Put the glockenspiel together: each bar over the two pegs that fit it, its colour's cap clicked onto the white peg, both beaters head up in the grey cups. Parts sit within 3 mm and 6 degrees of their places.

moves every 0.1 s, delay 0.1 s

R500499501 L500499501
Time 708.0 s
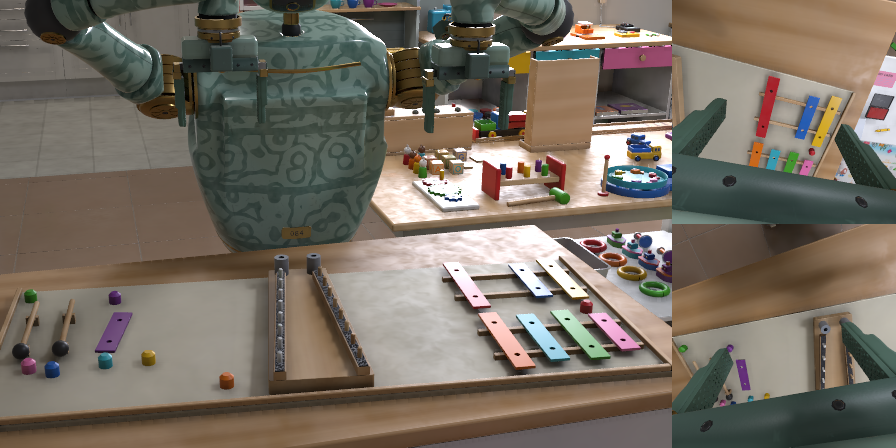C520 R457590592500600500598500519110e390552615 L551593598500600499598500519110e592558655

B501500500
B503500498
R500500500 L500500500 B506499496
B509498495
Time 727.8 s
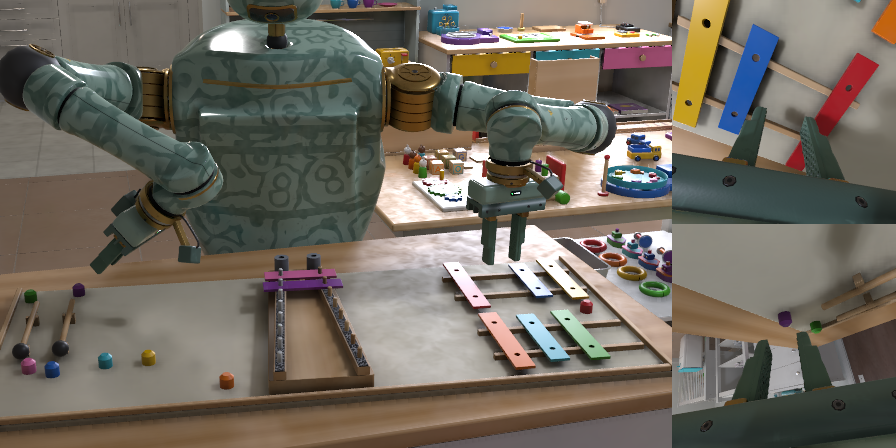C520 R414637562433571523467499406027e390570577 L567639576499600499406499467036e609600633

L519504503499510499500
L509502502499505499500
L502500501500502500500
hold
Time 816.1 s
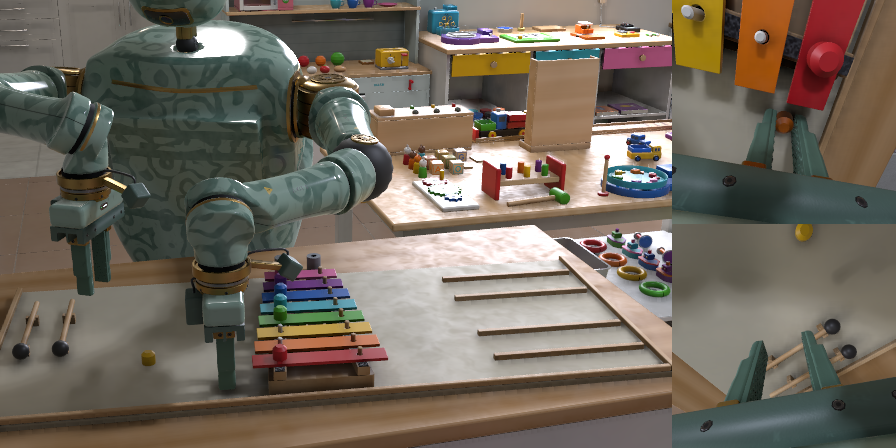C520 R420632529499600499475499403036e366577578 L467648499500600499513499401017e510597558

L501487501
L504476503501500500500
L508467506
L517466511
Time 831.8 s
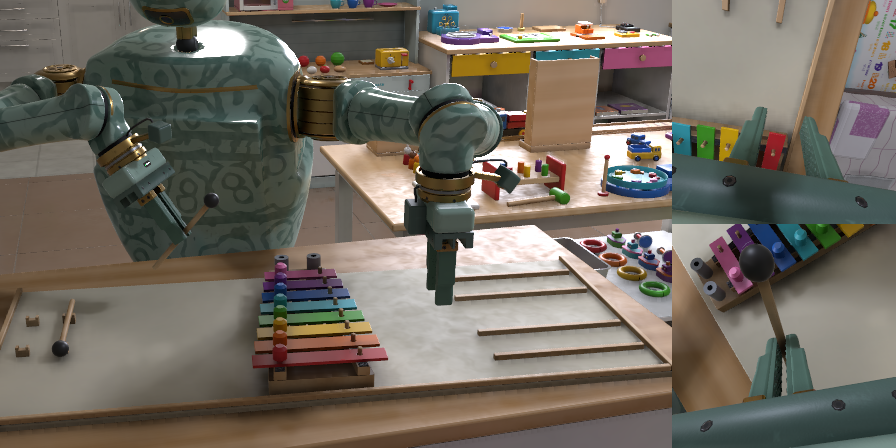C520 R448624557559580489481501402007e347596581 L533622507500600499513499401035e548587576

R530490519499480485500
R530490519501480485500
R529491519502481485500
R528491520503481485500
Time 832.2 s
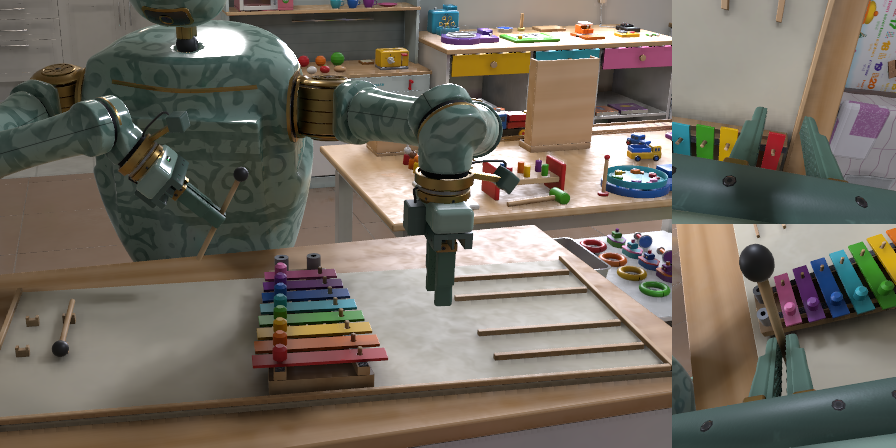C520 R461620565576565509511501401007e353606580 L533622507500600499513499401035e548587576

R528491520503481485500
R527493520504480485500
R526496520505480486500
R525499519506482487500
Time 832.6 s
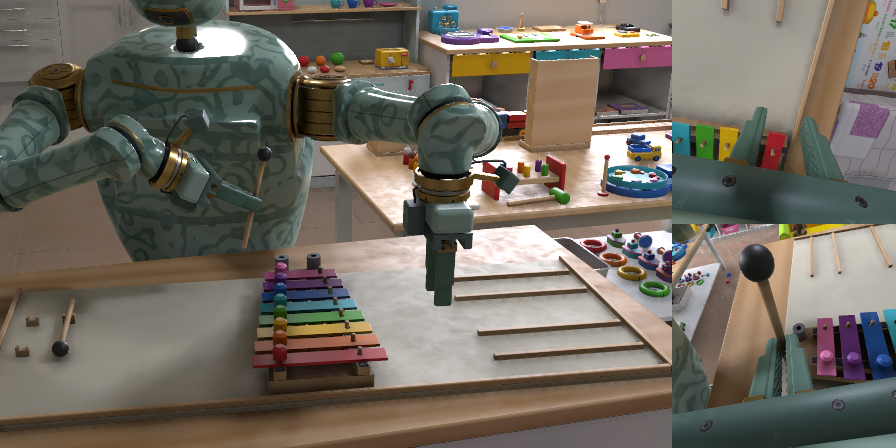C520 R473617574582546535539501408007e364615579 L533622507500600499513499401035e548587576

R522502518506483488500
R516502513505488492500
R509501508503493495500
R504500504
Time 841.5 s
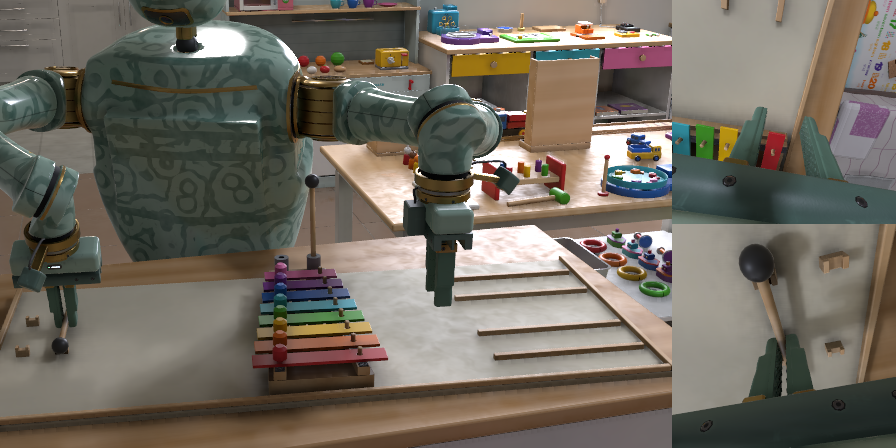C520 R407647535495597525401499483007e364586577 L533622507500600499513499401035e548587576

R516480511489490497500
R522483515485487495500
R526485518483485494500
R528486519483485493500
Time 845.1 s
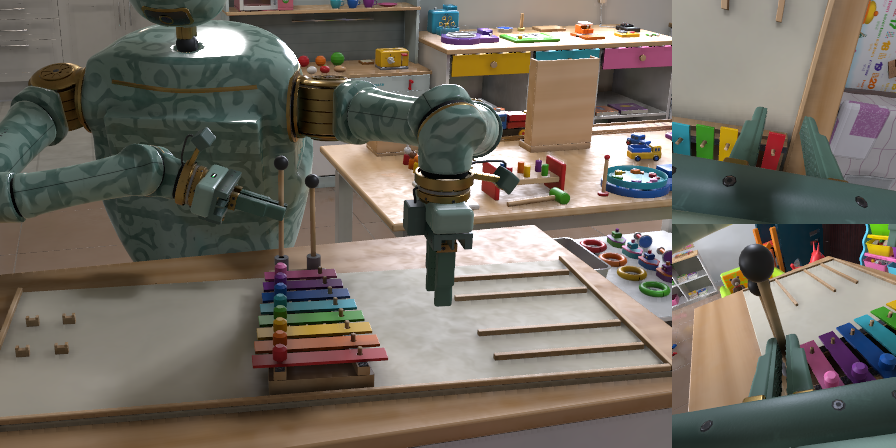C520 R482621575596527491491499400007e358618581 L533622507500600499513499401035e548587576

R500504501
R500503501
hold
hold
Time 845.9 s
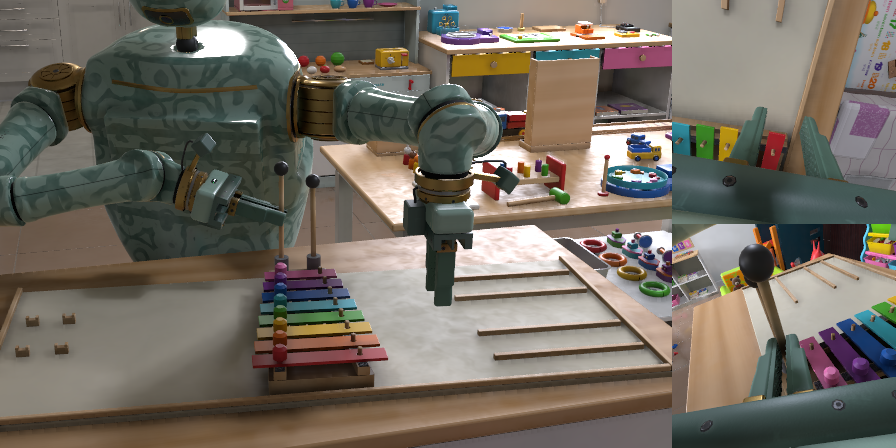C520 R482623574596527491491500400007e358619582 L533622507500600499513499401035e548587576

R500508500
R500510500
R500509500
R500507500
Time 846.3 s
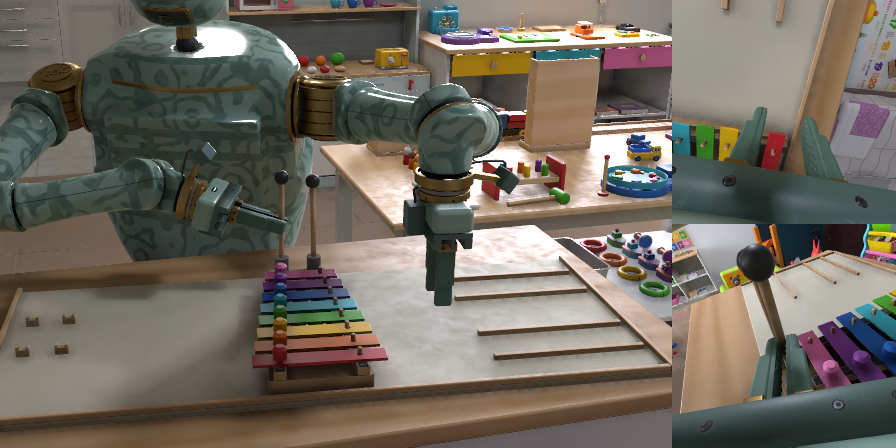C520 R482627574596528491491500400007e358621583 L533622507500600499513499401035e548587576

R500504500500500500500
hold
hold
R500500500500500500513
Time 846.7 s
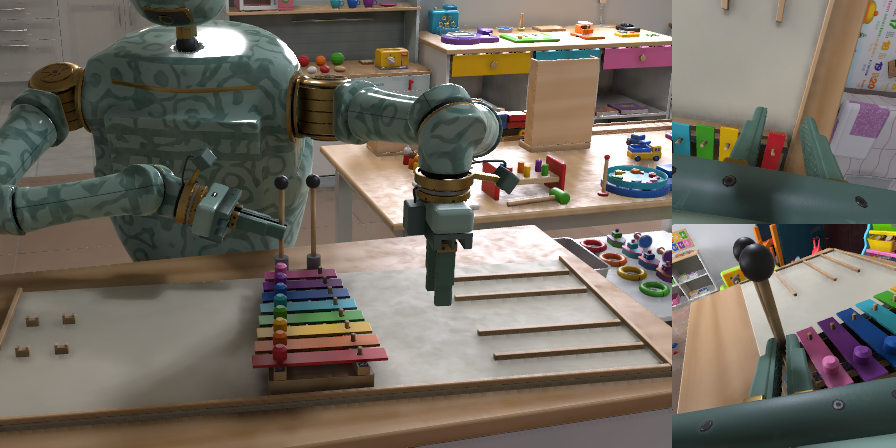C520 R482629574596527492491501400007e357622583 L533622507500600499513499401035e548587576

hold
hold
hold
R499499501
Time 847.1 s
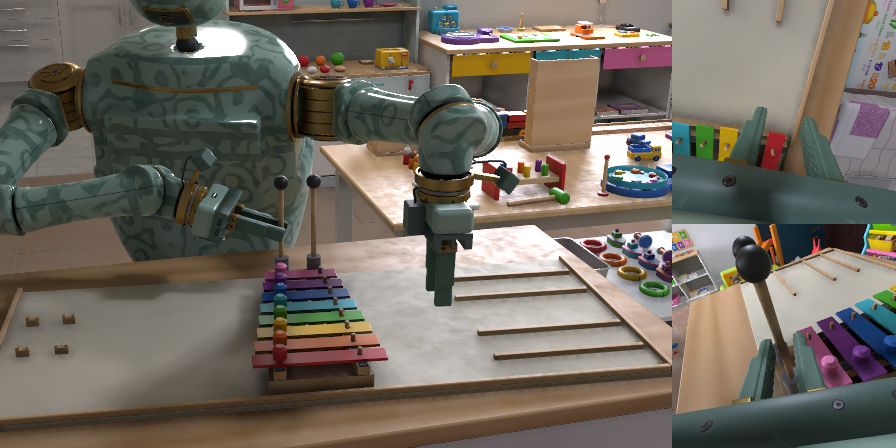C520 R482629574596528492491501400020e357622583 L533622507500600499513499401035e548587576

R495498501
R490496502
R480493503
R471489504500500500509e471486506
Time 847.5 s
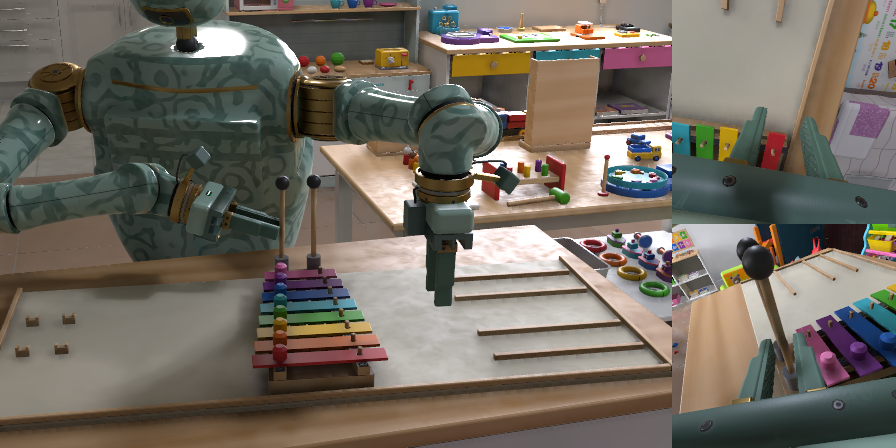C520 R479628575596527492491501400020e355622584 L533622507500600499513499401035e548587576

R465483504e465478508
R464479505500500500505e464475510
R467478505
R471480504
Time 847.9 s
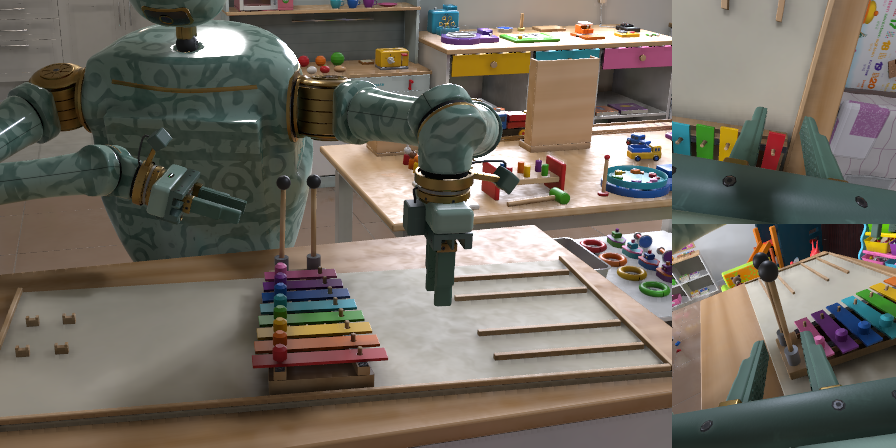C520 R464620576596528491491501400034e341614587 L533622507500600499513499401035e548587576

R479486503
R488491502
R495496502
R499499501500499500503
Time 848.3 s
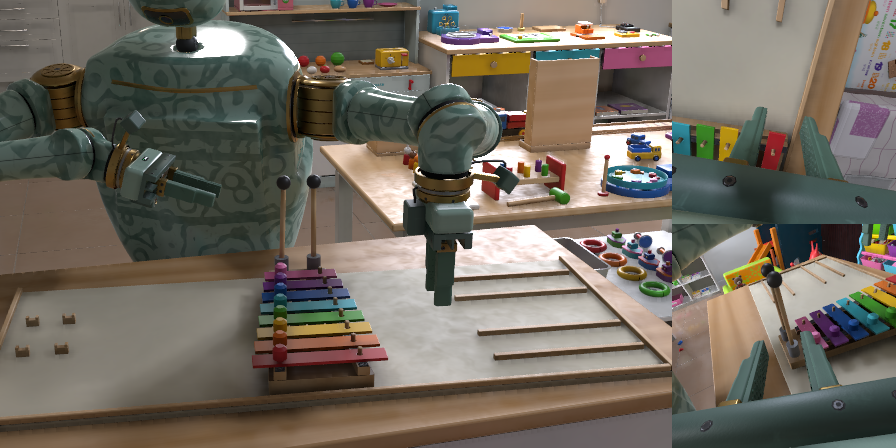C520 R456615576596527491491501400034e332607591 L533622507500600499513499401035e548587576

hold
R500499500
hold
hold
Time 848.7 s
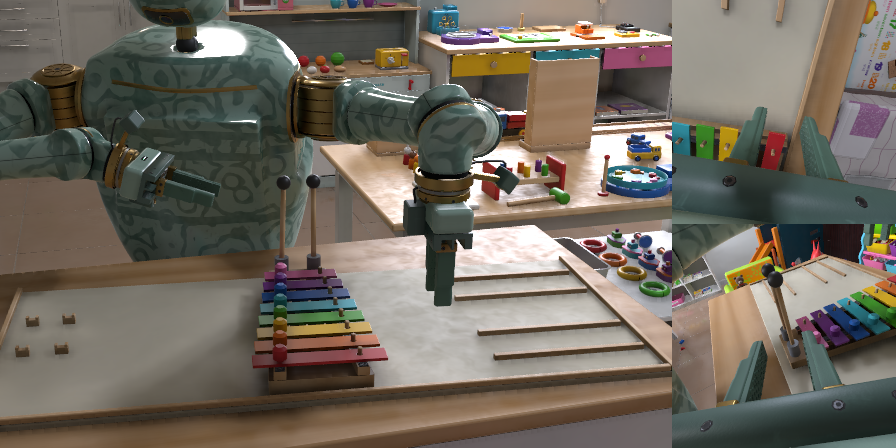C520 R456615576596527492491501400037e332606591 L533622507500600499513499401035e548587576

hold
hold
hold
hold
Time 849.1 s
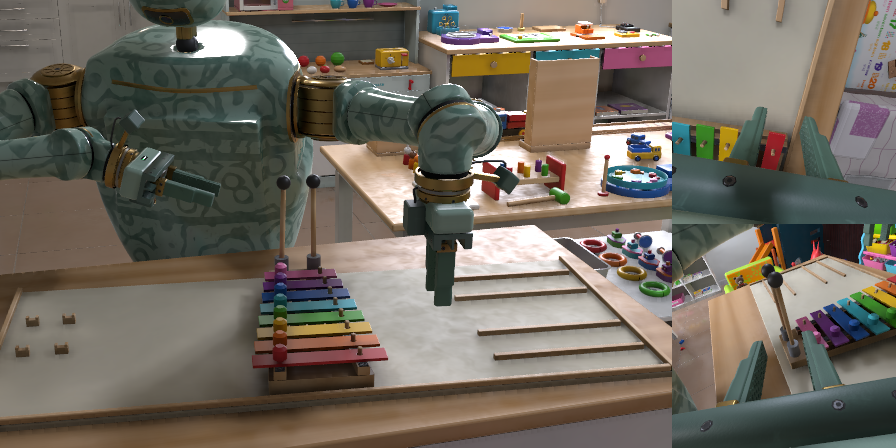C520 R456615576596527492491501400037e332606591 L533622507500600499513499401035e548587576

hold
hold
hold
hold
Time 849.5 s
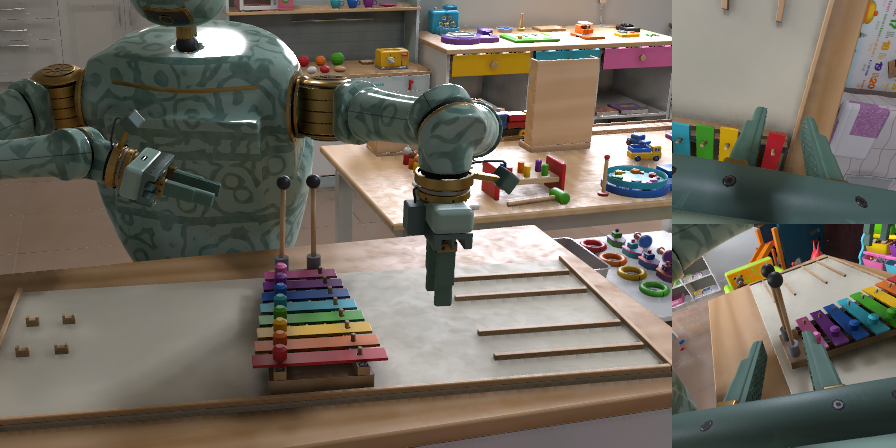C520 R456615576596527492491501400037e332606591 L533622507500600499513499401035e548587576

done
